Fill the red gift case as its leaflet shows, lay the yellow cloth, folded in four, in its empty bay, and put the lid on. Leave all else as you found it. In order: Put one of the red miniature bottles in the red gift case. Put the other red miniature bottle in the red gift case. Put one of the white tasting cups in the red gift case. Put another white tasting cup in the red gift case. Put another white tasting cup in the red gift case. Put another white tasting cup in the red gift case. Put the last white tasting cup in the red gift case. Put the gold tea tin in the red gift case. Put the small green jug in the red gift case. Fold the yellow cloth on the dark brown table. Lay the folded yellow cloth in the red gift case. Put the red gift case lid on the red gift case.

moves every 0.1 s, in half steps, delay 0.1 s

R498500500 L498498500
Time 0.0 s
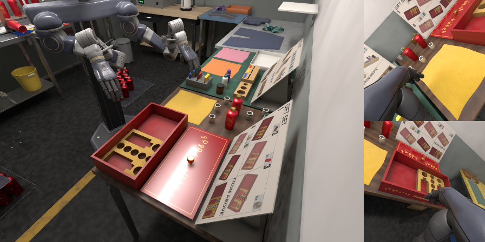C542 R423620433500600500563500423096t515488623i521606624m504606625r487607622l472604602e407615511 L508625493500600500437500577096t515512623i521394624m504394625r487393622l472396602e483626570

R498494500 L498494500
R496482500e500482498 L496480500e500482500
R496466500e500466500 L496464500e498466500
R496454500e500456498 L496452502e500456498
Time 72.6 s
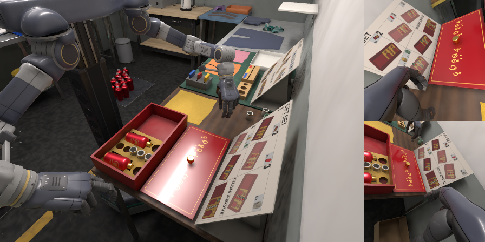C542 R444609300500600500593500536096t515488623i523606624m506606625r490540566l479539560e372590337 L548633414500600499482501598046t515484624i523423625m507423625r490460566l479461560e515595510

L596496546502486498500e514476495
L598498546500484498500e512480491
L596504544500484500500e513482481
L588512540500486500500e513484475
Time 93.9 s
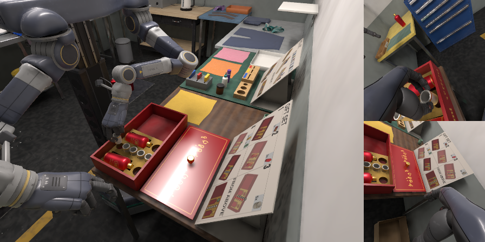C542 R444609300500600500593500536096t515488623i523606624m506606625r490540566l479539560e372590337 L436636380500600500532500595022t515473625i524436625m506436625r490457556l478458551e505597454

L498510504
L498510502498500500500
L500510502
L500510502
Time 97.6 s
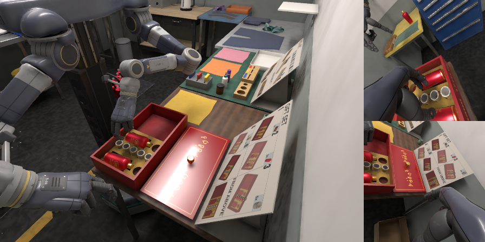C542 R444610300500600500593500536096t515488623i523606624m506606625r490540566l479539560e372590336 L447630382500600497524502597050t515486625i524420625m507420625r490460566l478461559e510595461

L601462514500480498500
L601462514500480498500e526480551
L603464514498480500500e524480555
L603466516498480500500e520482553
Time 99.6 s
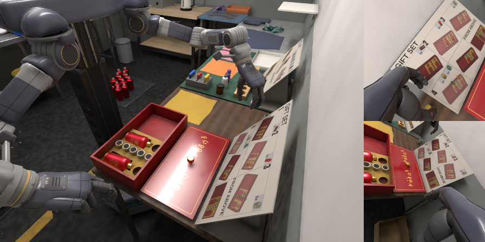C542 R444609300500600500593500536096t515488623i523606624m506606625r490540566l479539560e372590337 L568607396505600492445509583051t515486625i524420625m507420625r490460566l478461559e523579491

L591532512498480498500e499498472
L564556509498486498500
L540576506500492498500
L518588505500496498500
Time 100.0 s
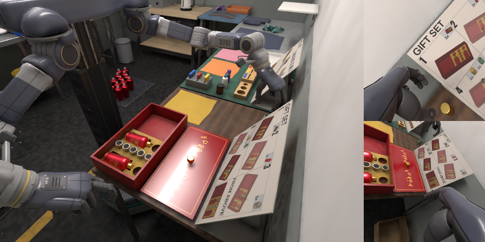C542 R444609300500600500593500536096t515488623i523606624m506606625r490540566l479539560e372590337 L585617398506600492435510576051t515486625i524420625m507420625r490460566l478461560e523582486

L502588502
L498578502
L498562502e492520492
L498534502
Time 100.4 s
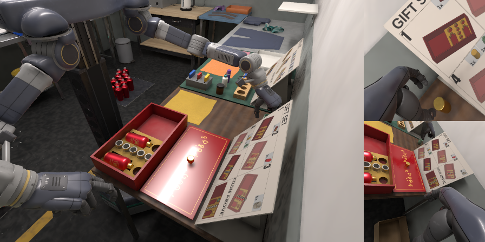C542 R444609300500600500593500536096t515488623i523606624m506606625r490540566l479539560e372590337 L587635398506599492434510575051t515486625i524420625m507420625r490460566l478461560e520589485

hold
hold
hold
hold
hold
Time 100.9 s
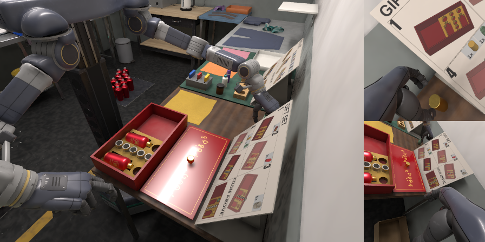C542 R444609300500600500593500536096t515488623i523606624m506606625r490540566l479539560e372590337 L587638398507599492434510575051t515486625i524420625m507420625r490460566l478461560e520589485

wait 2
L498520504
L496542504t500497500i499504500m500504500
L496546504t500493499i499502500m500502499
L498536502500500498500t500497500i500503500m500503500
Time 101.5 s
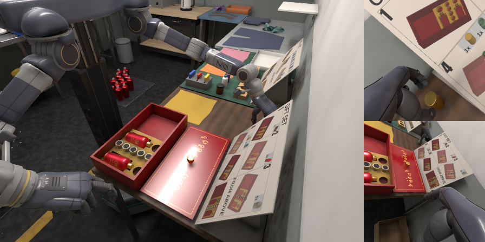C542 R444609300500600500593500536096t515488623i523606624m506606625r490540566l479539560e372590337 L587645398507599492434510575046t515483625i523423625m507422625r490460566l478461560e518592484

L498522502t500495499i500502500m500502500
Lt500501500i500501500
hold
Lt500498500i500504500m500504500
Lt500496500i500505500m500505500
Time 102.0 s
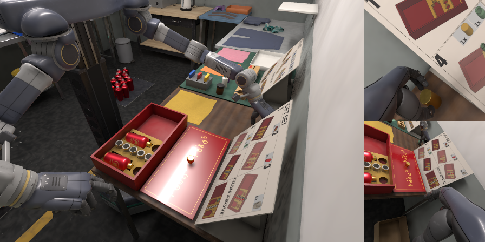C542 R444609300500600500593500536096t515488623i523606624m506606625r490540566l479539560e372590337 L587648398508599492435511575043t515481624i524424625m507424625r490460566l478461560e518594483

Lm500505500
Lt500496500i500505500m500505500
Lt500497500i500504500m500505500
Lt500496500i500505500m500505500
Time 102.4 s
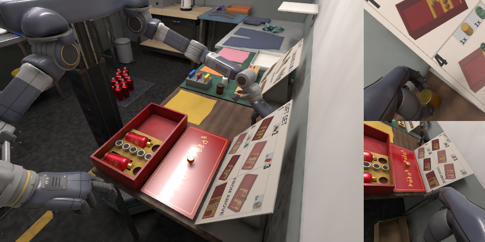C542 R444609300500600500593500536096t515488623i523606624m506606625r490540566l479539560e372590337 L587648398507599492435511575032t515477624i524430625m507430625r490460566l478461560e518594483

Lt500501500i500505500m500499500
Lt500499500i501500500m500501500
Lt500493499i500501500m500504499
Lt501487498i499504499m499507498r500500497l501500497
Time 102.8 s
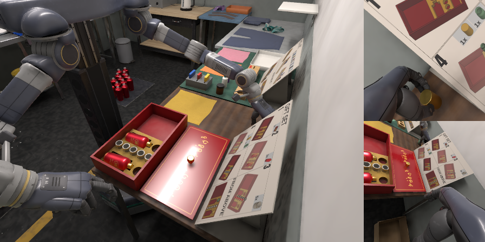C542 R444609300500600500593500536096t515488623i523606624m506606625r490540566l479539560e372590337 L587647398507599492435511575031t515478625i524433626m507431626r490460566l478461560e518594483

Lt501489498i499504499m499505498
Lt501489498i499505499m500506498r500500497
Lt501489497r500500497l501500498
Ll501500498
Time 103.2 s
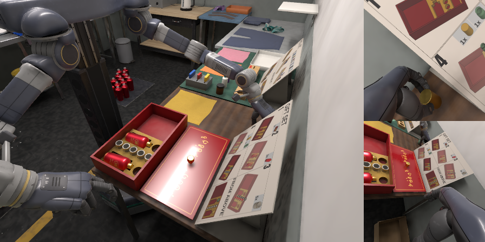C542 R444609300500600500593500536096t515488623i523606624m506606625r490540566l479539560e372590337 L587648398507599492435511575028t515476624i524433626m506432625r490460562l479461556e518594483

Li499505498r500500497l500500498
L500494504t501488497r500500497l500500498
L500470504m500507498l500500498
L498440502r500499497l500499498
L498420502l500499498
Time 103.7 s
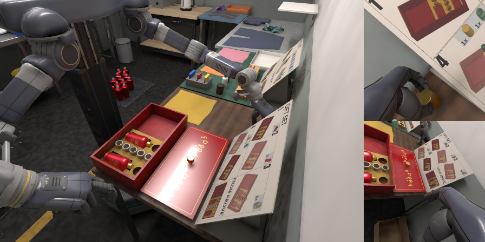C542 R444609300500600500593500536096t515488623i523606624m506606625r490540566l479539560e372590337 L587643398507599492434511575028t515476624i523433625m507432625r490460559l479460553e519592485

L498412502e516460507
L496410502e518456505
L490410500500502502500r499498499l500499499
L476412493500506502500
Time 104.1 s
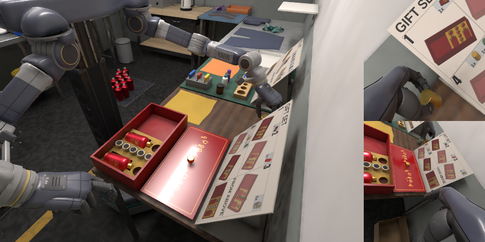C542 R444609300500600500593500536096t515488623i523606624m506606625r490540566l479539560e372590337 L586625398507599492435511575028t515476624i523433625m507432626r490459557l479459551e522583487

L461416488500510500500
L439432481500514500500
L421450473500518500500e504484504
L409468470500522500500
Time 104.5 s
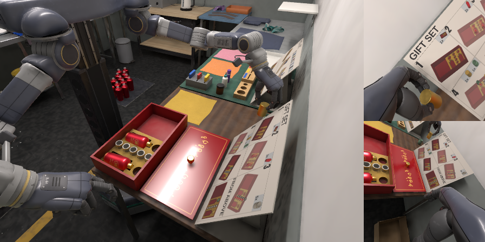C542 R444609300500600500593500536096t515488623i523606624m506606625r490540566l479539560e372590337 L576608394507599492441511580028t515476624i523433625m507432626r490457556l478459551e524579488

L403484468500524502500t500487497
L398492464500524502500
L398494464498524500500e497508486
L398496464500524500500e497504484
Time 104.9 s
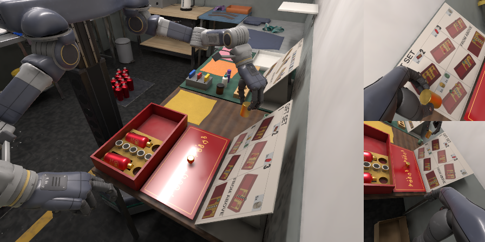C542 R444609300500600500593500536096t515488623i523606624m506606625r490540566l479539560e372590337 L557605387505599491455510588028t515476624i523433625m507432626r490457556l478459551e523580487

L398498466500524502500e497504478
L396504464500524502500e495506474
L398506464500524500500e493510470
L398508464500524500500e493508466
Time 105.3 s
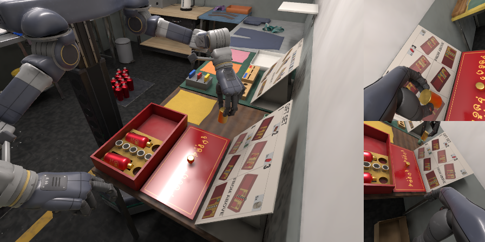C542 R444609300500600500593500536096t515488623i523606624m506606625r490540566l479539560e372590337 L532605377503599490474510596028t515476624i523433625m507432626r490457556l478459551e522581481

L400512466500524500500e490508464
L400516466498524500500e488510462
L400518466498524502500t501486497i499506499m499508497e486510459
L400520466500524502500e484510455
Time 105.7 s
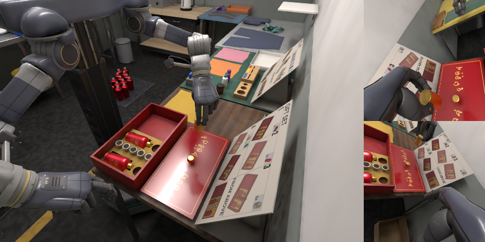C542 R444609300500600500593500536096t515488623i523606624m506606625r490540566l479539560e372590337 L509608369501599489492511599028t515476624i523433625m507432626r490457556l478459551e520583473

L402524466500522500500t501485497e482508453
L402528466500522500500t501485496
L403530468500522500500
L405532468498522500500
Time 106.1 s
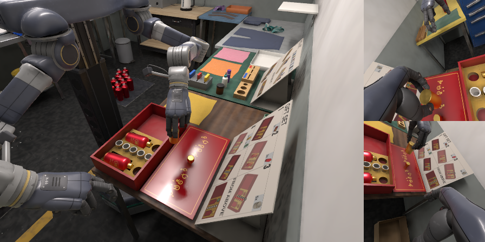C542 R444609300500600500593500536096t515488623i523606624m506606625r490540566l479539560e372590337 L488614361499600490509510599028t515475624i523433625m506432625r490457556l478459551e515585462

L405532468498524500500
L407534468500522500500e466508449
L411538470500520500500e464506452
L435552479498516500500e469518469
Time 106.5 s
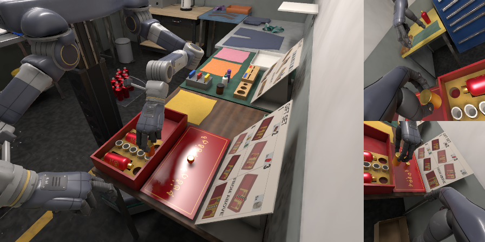C542 R444609300500600500593500536096t515488623i523606624m506606625r490540566l479539560e372590337 L467622353498600490526510596027t515475624i523433625m506432625r490457556l478459551e507588451

L462564490498510500500e475528487
L484564497
L496554500
L498530504
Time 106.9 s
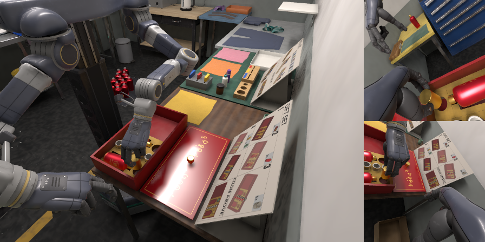C542 R444609300500600500593500536096t515488623i523606624m506606625r490540566l479539560e372590337 L459634350497599490532510594027t515475624i523433625m506432625r490457556l478459551e504592450

L500508504
L500498502
hold
hold
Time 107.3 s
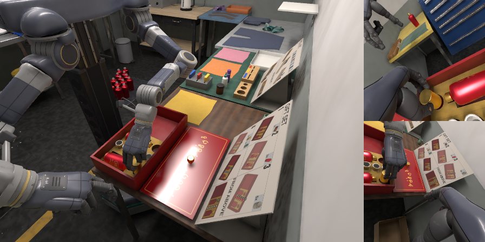C542 R444609300500600500593500536096t515488623i523606624m506606625r490540566l479539560e372590337 L459639350497599490532510594027t515475624i523433625m506432625r490457556l478459551e503595450

L498502504
L496506504502500502500
L496508502
L498508502500500500500
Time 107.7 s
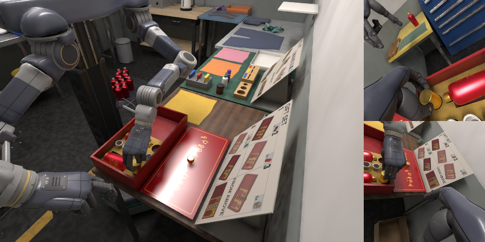C542 R444609300500600500593500536096t515488623i523606624m506606625r490540566l479539560e372590337 L459640350496600491532510594027t515475624i523433625m506432625r490457556l478459551e503595450

L500508502
L500508504
L500508504
L500508502
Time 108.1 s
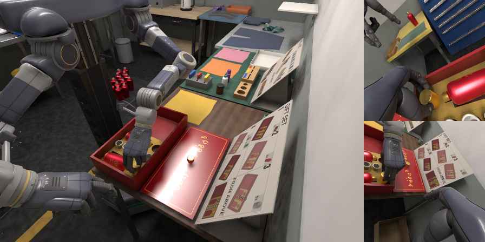C542 R444609300500600500593500536096t515488623i523606624m506606625r490540566l479539560e372590337 L459642350496600491532510594027t515475624i523433625m506432625r490457556l478459551e502596450

L498508502
L498508502
L500508502
L500508502t500489498i499505499m500506498
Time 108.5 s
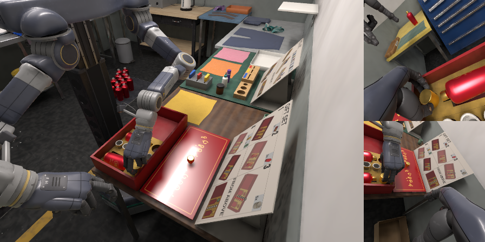C542 R444609300500600500593500536096t515488623i523606624m506606625r490540566l479539560e372590337 L459644350497600491532510594027t515475624i523433625m506432625r490457556l478459551e501597451

L498506504t500496499i500502499m500502499
Lt500501500i500499500m500499500
Lt500502500i500498500m500498500
Lt500503500i500496500m500497500
